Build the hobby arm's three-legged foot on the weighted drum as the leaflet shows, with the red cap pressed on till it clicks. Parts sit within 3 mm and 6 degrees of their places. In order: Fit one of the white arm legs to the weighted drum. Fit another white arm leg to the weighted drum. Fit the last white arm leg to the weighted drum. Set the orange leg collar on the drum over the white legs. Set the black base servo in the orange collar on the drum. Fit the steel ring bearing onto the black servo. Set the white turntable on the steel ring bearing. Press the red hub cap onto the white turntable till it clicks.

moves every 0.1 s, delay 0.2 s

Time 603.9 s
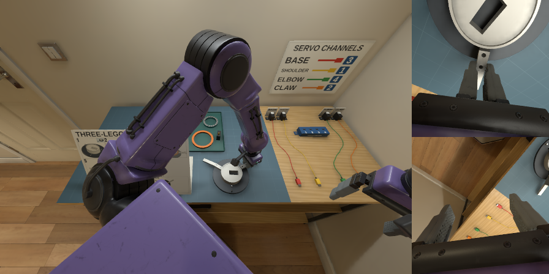C552 R585590269501600500425500567094e604523188 L546656333512599506453500588015e503528312 E543552

L499503498
L498505498
L499506499
L499508499
L500500500
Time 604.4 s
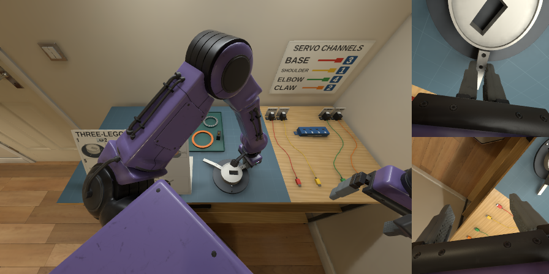C552 R585590269501600500425500567094e604523188 L546656332512599507453499589015e503528311 E543552

hold
hold
hold
hold
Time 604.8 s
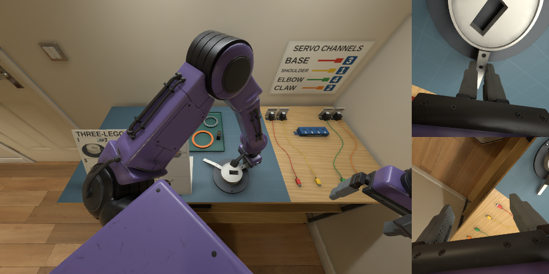C552 R585590269501600500425500567094e604523188 L546656332512599507454499589015e503528311 E543552

hold
L499500499
L499500499501501499500
L499499499502501498500
L499501499
L499503499
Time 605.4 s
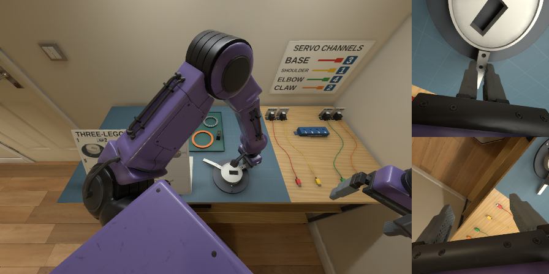C552 R585590269501600500425500567094e604523188 L546656332513599508454499589015e503528311 E543552

L500505499
L500506500
L500506500
L500506500
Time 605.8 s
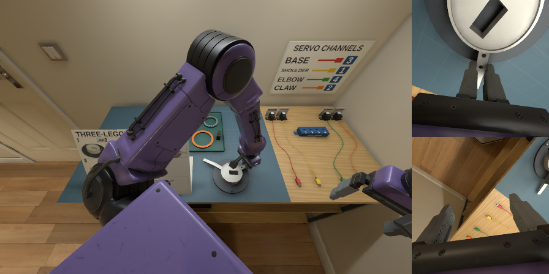C552 R585590269501600500425500567094e604523188 L546657332514599509454499589015e504528310 E543552

L500505500
L500506500
hold
L500500500
